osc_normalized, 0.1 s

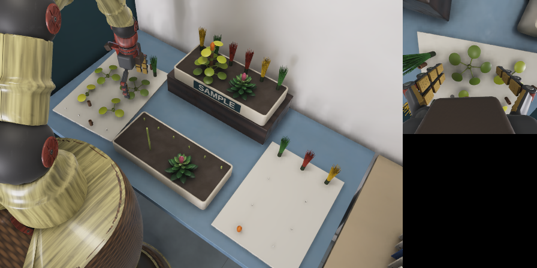R 579 298 43, 0 -1 -100, -95 -31 0, 130. Base. Camera -54 -436 1053, 48 32 -82, 58 -81 3

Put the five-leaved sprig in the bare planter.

[-0.003, 0.000, -0.038, 0.000, 0.000, 0.000, -0.97, 0.000, 0.000, 0.000]
